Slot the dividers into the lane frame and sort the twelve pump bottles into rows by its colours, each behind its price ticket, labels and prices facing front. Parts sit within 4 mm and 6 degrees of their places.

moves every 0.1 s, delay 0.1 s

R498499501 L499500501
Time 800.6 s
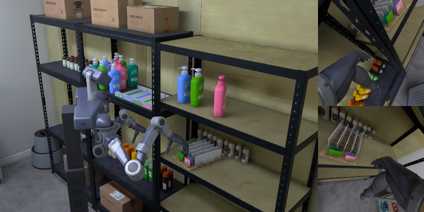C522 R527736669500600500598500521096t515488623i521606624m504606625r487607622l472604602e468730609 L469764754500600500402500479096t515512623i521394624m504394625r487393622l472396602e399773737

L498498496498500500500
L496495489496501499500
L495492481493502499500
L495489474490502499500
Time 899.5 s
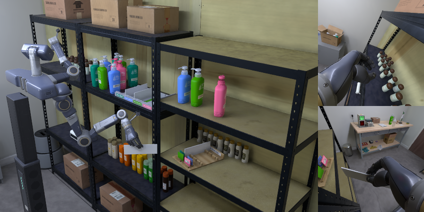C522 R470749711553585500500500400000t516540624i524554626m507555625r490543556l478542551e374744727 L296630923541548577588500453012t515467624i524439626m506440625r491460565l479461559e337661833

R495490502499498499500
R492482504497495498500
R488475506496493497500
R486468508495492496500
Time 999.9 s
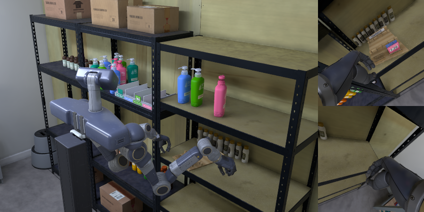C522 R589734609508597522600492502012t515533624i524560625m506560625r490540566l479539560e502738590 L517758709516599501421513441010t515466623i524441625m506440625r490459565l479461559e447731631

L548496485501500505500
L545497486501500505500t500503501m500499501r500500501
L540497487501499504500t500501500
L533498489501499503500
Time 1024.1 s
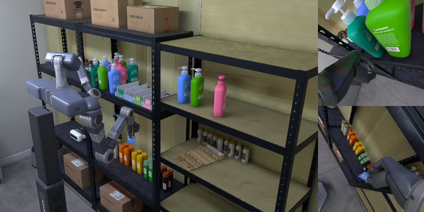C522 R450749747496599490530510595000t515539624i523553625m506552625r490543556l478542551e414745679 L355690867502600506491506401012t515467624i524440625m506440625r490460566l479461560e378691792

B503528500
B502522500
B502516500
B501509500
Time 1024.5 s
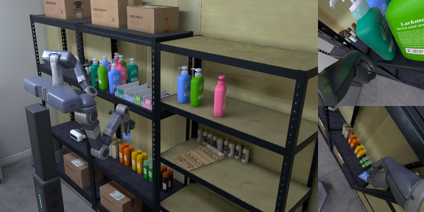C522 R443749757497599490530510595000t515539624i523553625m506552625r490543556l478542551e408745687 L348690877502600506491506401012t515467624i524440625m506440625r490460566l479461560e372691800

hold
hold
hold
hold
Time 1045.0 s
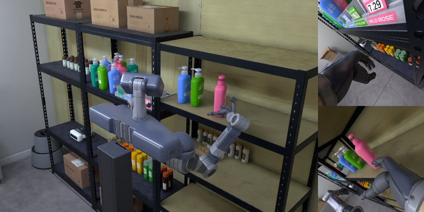C522 R579658642428524565566499575096t515488623i521606624m504606625r488607621l472603603e563715594 L457727740499600506527506404012t515467624i524440625m506440625r490460566l479461560e498722660

R535490527497491500500e534475488 L490518489
R534490531500488501500 L492515491
R530490535502487501500 L494511494
R524489535503488501500 L496506496
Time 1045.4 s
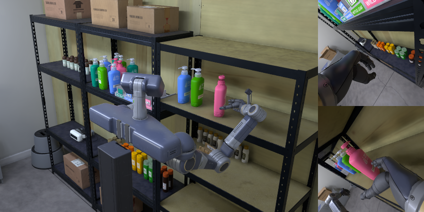C522 R594654655417525550552501585096t515488623i521606624m504606625r488607621l472603603e575701591 L454734737499600507527507404012t515467624i524440625m506440625r490460566l479461560e495727656

R519488532502490501500
R513489527501492501500
R508490522501494500500
R499493516501496500500
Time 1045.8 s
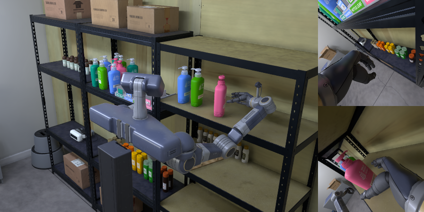C522 R602649668411523539539500592096t515488623i521606624m504606625r488607621l472603603e580682592 L453734736499600506527506404012t515467624i524440625m506440625r490460566l479461560e495728655

R491496509
R491498504500500500500 L499499499
R495499501
hold
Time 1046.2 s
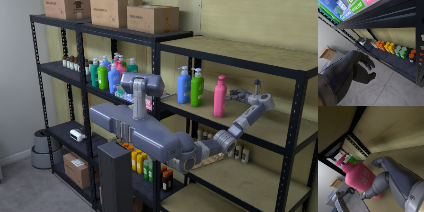C522 R599648671410522537538500592096t515488623i521606624m504606625r488607621l472603603e579680593 L453734736499600506527506404012t515467624i524440625m506440625r490460566l479461560e495728656

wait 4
L499500499
hold
hold
hold
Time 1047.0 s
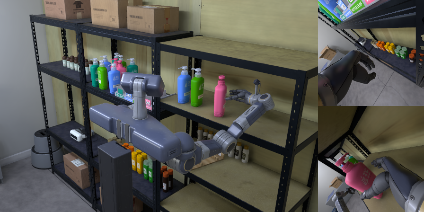C522 R599648671410522537538500592096t515488623i521606624m504606625r488607621l472603603e579680594 L453735736499600506527506404012t515467624i524440625m506440625r490460566l479461560e495728656

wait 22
R492499500
R486499503
R482499505
R481500506
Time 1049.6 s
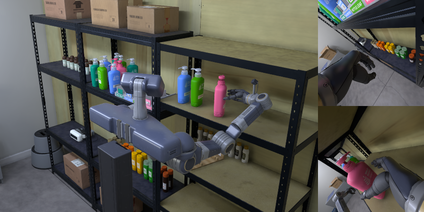C522 R595648673410523537538500592096t515488623i521606624m504606625r488607621l472603603e577683596 L453734736499600506527506404012t515467624i524440625m506440625r490460566l479461560e495728656

R483500505
R486500503
R490499501
R492499501
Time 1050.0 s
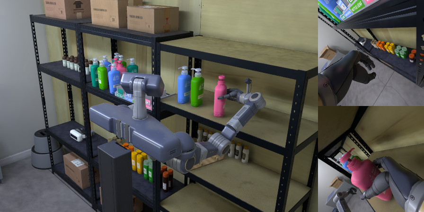C522 R588648675410523537538500592096t515488623i521606624m504606625r488607621l472603603e574687598 L453735737499600506527506404012t515467624i524440625m506440625r490460566l479461560e495728656

hold
R498500498
hold
hold
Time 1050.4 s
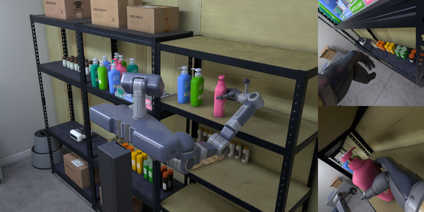C522 R587648676410522537538500592096t515488623i521606624m504606625r488607621l472603603e573687599 L453735737499600506527506404012t515467624i524440625m506440625r490460566l479461560e495728656

R499499498
hold
Rt500511502i500495502m500494500r500494500l500495503
Rm500488500r500487500l501490505
Rt500510501m500488500l501490505
Rt500503501i499497501m500494500r500495500l500499501
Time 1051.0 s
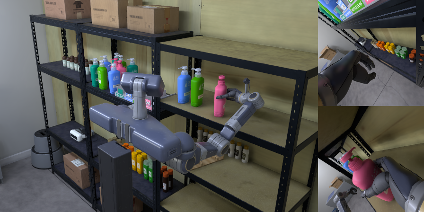C522 R588648676410522537538500592092t515495624i522605625m504599625r488598621l472596606e573687599 L453735737499600506527506404012t515467624i524440625m506440625r490460566l479461560e495728656

Rt501521502i499489503m500499500
Rt502539500i499481504m500495501
Rt503550495i499475504m500491500r500497501
Rt502547495m500490500r500495501
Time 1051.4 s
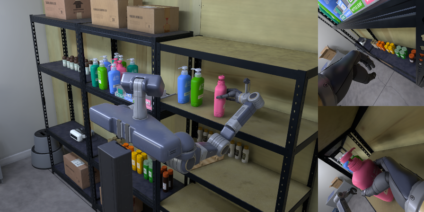C522 R588648676410522537538500592087t515498625i521602625m504598626r488597621l472595607e573687599 L453734736499600506527506404012t515467624i524440625m506440625r490460566l479461560e495728656

Ri500475504m500488500r500492501
Ri500477503r500493501
Rl500501500
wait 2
R498499499
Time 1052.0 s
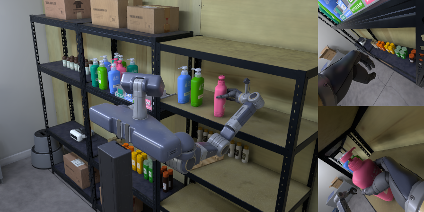C522 R588648676410522537538500592083t515500625i521599626m504597626r488597622l472596606e573687599 L453734736499600506527506404012t515467624i524440625m506440625r490460566l479461560e495728656

hold
R498500499
hold
hold
R498495499499500500500
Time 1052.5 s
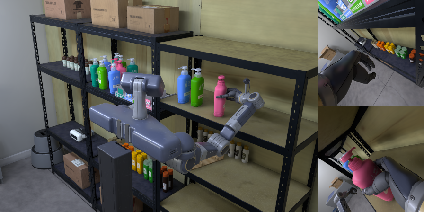C522 R587648676410522537538500592083t515500625i521599626m504597626r488597622l472596606e573687599 L453734736499600506527506404012t515467624i524440625m506440625r490460566l479461560e495728656

R498491499
R496487497
R492485494501502500500
R485486490501505500500
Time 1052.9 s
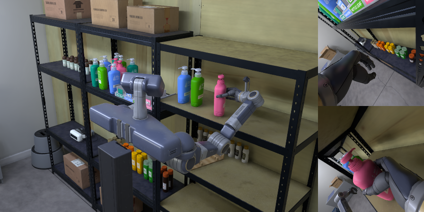C522 R587646676410523537539501592083t512500625i521599626m503598626r487597622l472596606e573686599 L453735737499600506527506404012t515467624i524440625m506440625r490460566l479461560e495728656

R479489486500507500500
R474492484500509500500i500480503
R470493483501510500500
R467494482501511500500
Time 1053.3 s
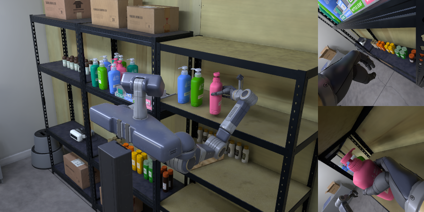C522 R577642672415523548550501587084t512500625i521599626m503598626r487597622l472596606e567696601 L453734736499600506527506404012t515467624i524440625m506440625r490460566l479461560e495728656

R464495480500512500500
R460496479500513500500t506544495
R458498477500514500500
R458502477500514500500
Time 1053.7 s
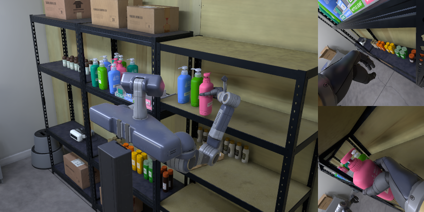C522 R561641665427523564566501575084t512500625i521600626m503598626r487597622l472596606e559706602 L453735737499600506527506404012t515467624i524440625m506440625r490460566l479461560e495728656

R459504479501513499500
R464504482500511499500
R471503485500509500500t507545495i500479503
R478502488500507500500
